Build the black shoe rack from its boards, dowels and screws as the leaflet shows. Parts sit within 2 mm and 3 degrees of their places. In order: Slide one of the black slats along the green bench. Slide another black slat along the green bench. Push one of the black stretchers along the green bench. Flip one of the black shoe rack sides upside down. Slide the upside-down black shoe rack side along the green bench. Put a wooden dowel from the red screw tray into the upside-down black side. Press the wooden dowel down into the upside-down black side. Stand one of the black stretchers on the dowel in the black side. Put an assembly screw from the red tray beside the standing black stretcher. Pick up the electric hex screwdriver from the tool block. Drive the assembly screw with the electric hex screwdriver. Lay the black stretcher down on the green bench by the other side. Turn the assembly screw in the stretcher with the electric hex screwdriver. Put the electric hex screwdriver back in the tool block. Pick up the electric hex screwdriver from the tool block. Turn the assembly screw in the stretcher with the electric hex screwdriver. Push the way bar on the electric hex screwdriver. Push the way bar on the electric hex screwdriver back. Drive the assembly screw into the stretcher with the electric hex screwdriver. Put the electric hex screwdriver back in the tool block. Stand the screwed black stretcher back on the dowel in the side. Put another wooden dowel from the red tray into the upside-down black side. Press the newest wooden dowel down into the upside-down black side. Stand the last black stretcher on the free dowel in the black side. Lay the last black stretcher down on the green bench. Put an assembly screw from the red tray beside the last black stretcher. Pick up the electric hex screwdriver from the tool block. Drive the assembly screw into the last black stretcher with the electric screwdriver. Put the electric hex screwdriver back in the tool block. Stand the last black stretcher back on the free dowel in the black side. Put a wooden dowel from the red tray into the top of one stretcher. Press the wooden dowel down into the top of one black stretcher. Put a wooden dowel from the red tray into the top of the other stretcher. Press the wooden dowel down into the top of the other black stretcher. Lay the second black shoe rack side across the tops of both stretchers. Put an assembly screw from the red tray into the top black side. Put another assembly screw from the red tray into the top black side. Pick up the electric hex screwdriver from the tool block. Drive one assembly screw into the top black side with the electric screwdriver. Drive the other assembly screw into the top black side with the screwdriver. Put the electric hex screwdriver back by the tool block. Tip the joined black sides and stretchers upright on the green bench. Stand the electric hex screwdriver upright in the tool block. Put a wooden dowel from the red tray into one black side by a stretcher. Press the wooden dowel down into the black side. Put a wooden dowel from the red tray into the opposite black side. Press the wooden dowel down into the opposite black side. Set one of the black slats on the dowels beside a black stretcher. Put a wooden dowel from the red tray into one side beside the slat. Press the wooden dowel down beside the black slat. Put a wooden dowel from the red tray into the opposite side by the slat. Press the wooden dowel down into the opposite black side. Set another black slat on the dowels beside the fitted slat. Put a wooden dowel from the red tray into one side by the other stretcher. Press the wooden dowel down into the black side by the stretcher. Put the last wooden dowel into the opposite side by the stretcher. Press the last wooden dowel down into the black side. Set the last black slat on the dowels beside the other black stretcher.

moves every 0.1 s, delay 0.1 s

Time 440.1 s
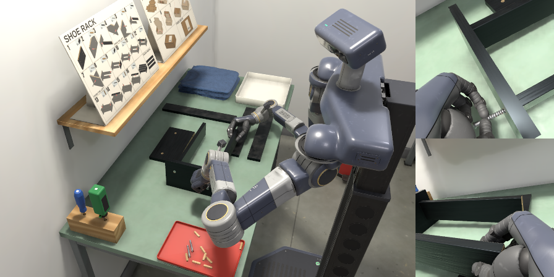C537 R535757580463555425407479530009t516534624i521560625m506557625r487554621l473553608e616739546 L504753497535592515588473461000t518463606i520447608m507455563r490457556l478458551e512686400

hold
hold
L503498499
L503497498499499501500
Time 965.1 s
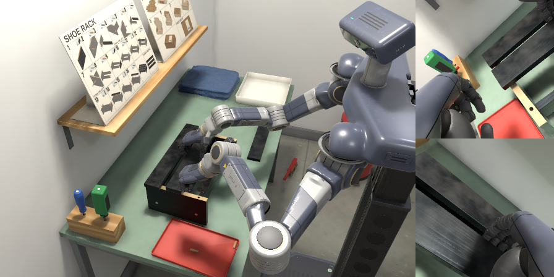C537 R489731517502600501406502534053t515513624i520581625m503582625r487582622l472577609e573708550 L492716458502600498590497457007t517469607i518437608m506456574r490460566l479461559e536671372

R500499501500500500500
R501499501500500499500
hold
hold
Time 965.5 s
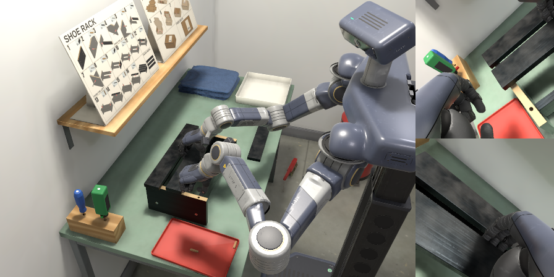C537 R489732517502600502406502534053t515513624i520581625m503582625r487582622l472577609e573708550 L491717458503600498590497457007t517469607i518437608m506456574r490460566l479461559e536671372

hold
hold
R502499500t502550482i500471493m501483495r500493499 Lt500499500i500502500
R503499500499500499500t500524496i500486499m501492499r500497500 Lt501497499i501503499r500500499
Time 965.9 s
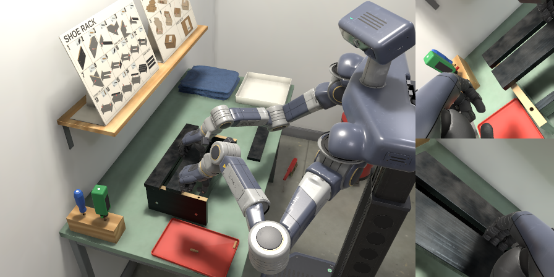C537 R488732517502600502406502534053t515513624i520581625m504582625r487582622l472577609e573708550 L491716458502600498590497457007t517469607i518437608m506456574r490460566l479461559e536671372

Rt500499500i500501500m500501500r500501500 Lt501500500i500501500r500499500
Rt500498500i500502500m500501500r500502500l500502500 Lt501496498i501504498r500500499
Rt500497500i500502500m500502500r500503500l500504500 Lt500501500i499500500r500500501
Rt500497499i500503500m500503500r500504500l500505500
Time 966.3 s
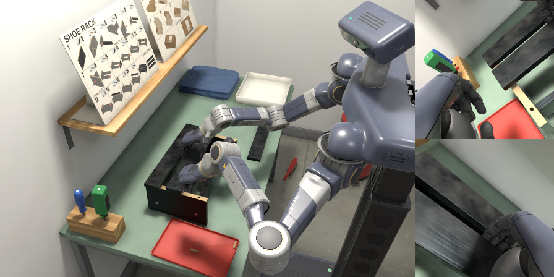C537 R489731517503600501406502534058t515511625i520585625m504584625r487584622l472578609e573708550 L491716458502600498590497457003t518466606i519441607m506456574r490460566l479461559e536671372

Rt500489499i500508500m500509500r500509500l500511500 Lt499501501
Ri500513500m500513500r500510499l501509500 Li500499501
Rt500494500i501508500m500508500r501505499
Rt500500501i501500500m501500500r501499499l500504499
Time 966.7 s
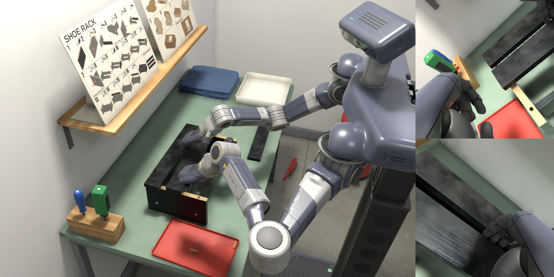C537 R489732517503600501406503534079t515501624i520596626m503595626r487594622l473589609e573708550 L492716458502600498590497457004t517467607i518439608m506456574r490460567l479461559e536671372

Ri501494500m500494500r500497500
Ri500495500m500495500
Rt500501500r500499500
hold
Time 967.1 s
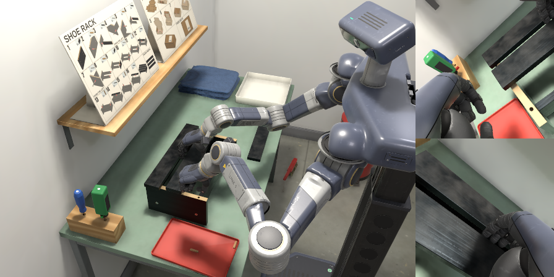C537 R489731517503600501406503534073t515503625i521591625m504591626r488591621l473591609e573708550 L492716458502600498590497457005t517467607i518439608m506456574r490460567l479461559e536671372

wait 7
R501494500
R501486501
R504482505
R508483511
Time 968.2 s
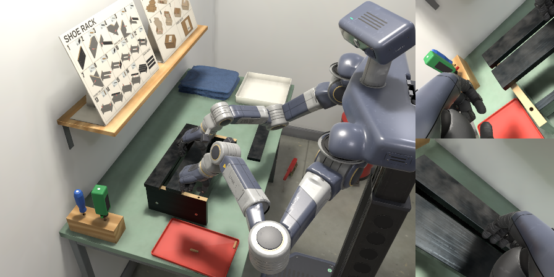C537 R489728517503600501406503534073t515503625i521591625m504591626r488591621l473591609e572707550 L491716458502600498590497457005t517467607i518439608m506456574r490460567l479461559e536671372

R515488521 L497502506500501500500
R521494531500500501500 L491506513500503501500
R525498538 L485511521500505501500
R528499542499500501500e531513519 L479514528501506501500
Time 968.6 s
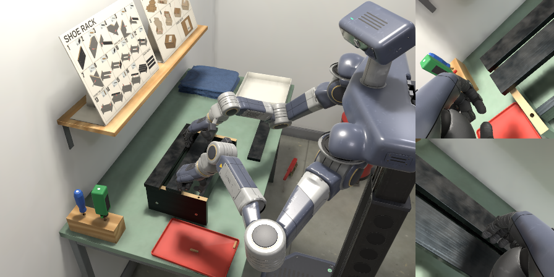C537 R496724527502600501406502534073t515503625i521591625m504591626r488591621l473591609e577709554 L488718462502600498589498454005t517467607i518439608m506456574r490460567l479461559e534671374

R529499543e533512518 L476516531501507501500
R529500543 L475517531501507501500
R528499541500500500500 L480517526501506501500r500500499
R526499538 L485515519501504502500e490505519
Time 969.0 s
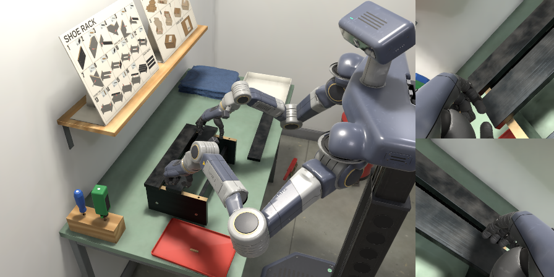C537 R508724546501600500406501534073t515503625i521591625m504591626r488591621l473591609e591715561 L477726475501600499584499446005t517467607i518439608m506456574r490460567l479461559e526675385

R521501530500500500500 L492512511500503502500
R516504521 L497510504
R509506511 L500507500
R504508504
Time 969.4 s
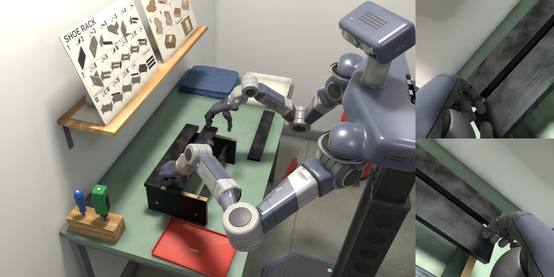C537 R516725558501600499406501534073t515503625i521591625m504591626r488591621l473591609e602719562 L474731479500600499582500443005t517467607i518439608m506456574r490460566l479461559e524677390

R501506501500500500500
R501502500
hold
hold
hold
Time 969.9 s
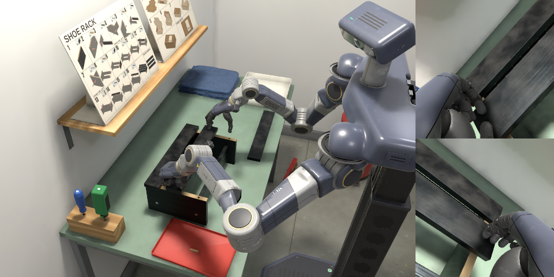C537 R516727559501600499406501534073t515503625i521591625m504591626r488591621l473591609e604720561 L474732479500600499582500443005t517467607i518439608m506456574r490460566l479461559e524678390

hold
L501499500
L501499501
R500500499
hold
R501499500
hold
